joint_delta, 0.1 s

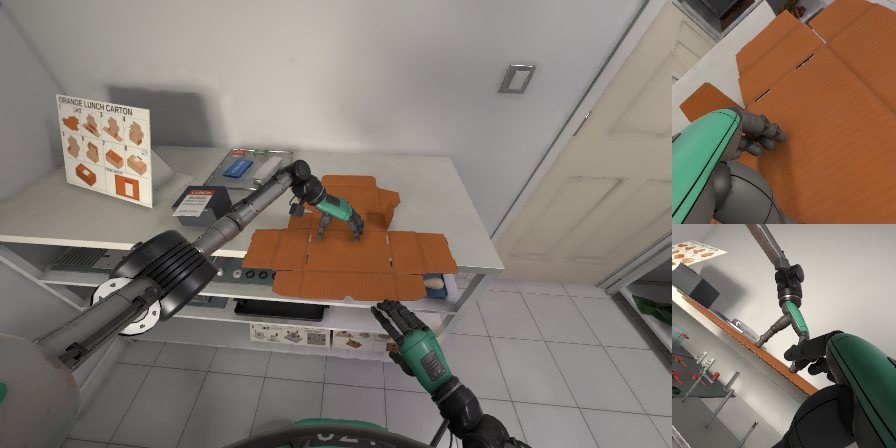R joints -20 53 -43 115 57 32 -34, 309 -90 884, 66 43 -62, 51 36 78, 96, tips 16 -12 123, 22 106 124, 4 107 125, -13 107 122, -27 101 104. L joints 57 9 -47 45 78 -73 -71, 563 25 916, 0 -1 -100, -2 100 -1, 90, tips 15 6 125, 21 -99 126, 5 -99 124, -12 -100 122, -28 -99 105. Torso joints 365. Base. Head 3 43. Camera 91 5 1426, 71 4 -70, 6 -100 0

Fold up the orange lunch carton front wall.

R534428444387431577540500t500501500i500500500m500500500r500500500l499503499 L504492496479497501494499t500500500i500501500m498499502r500500500l500499500 B500500500
